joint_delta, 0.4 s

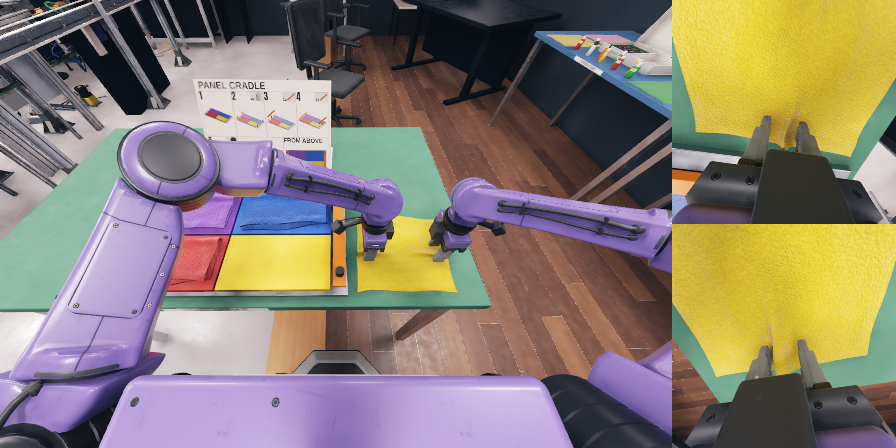R joints 127 64 41 121 -60 -83 -16, 423 -278 16, 0 -1 -100, 100 -1 0, 39. L joints 114 -5 59 88 -41 -72 7, 425 -89 16, 0 0 -100, -100 1 0, 37. Torso joints 654. Base. Head 0 54. Camera 122 0 560, 58 0 -81, 0 -100 0

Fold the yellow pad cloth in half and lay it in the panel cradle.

R496499499499495505499492 L496498498498497503499495 B500500500
